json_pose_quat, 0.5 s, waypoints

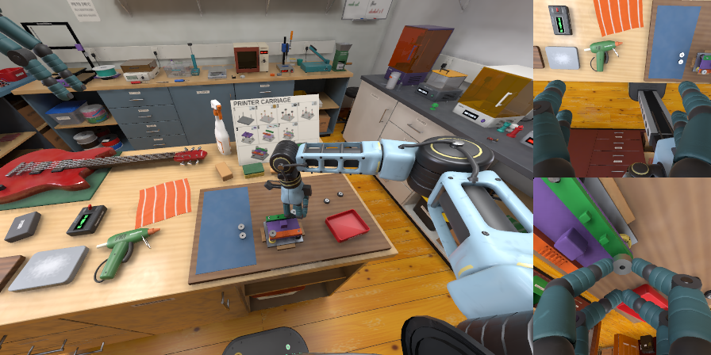R 440 -175 953, -16 -25 -96, 84 -54 0, 15, tips 19 -15 130, 19 16 131, -19 6 127, -19 -6 127. L 476 304 1351, 0 0 -100, 0 -100 0, 112, tips 19 66 131, 19 -66 131, -19 -66 131, -19 66 131. Base. Head -10 45. Camera 133 -14 1448, 69 -12 -71, -17 -98 0
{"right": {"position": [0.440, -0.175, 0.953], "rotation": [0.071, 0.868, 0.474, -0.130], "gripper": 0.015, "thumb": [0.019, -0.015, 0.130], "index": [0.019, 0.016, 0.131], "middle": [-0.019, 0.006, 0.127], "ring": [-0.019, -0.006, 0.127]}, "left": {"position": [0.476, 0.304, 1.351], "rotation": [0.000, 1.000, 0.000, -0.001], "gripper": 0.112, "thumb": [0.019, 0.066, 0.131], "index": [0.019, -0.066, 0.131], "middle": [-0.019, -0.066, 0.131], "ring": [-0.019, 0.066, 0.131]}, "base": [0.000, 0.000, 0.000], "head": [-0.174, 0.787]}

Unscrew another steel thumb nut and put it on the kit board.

{"right": {"position": [0.459, -0.174, 0.953], "rotation": [0.133, 0.408, 0.901, -0.062], "gripper": 0.000, "thumb": [0.019, -0.002, 0.125], "index": [0.019, -0.005, 0.121], "middle": [-0.019, -0.005, 0.122], "ring": [-0.019, 0.005, 0.122]}, "left": {"position": [0.476, 0.303, 1.351]}, "base": [0.001, 0.001, 0.000]}
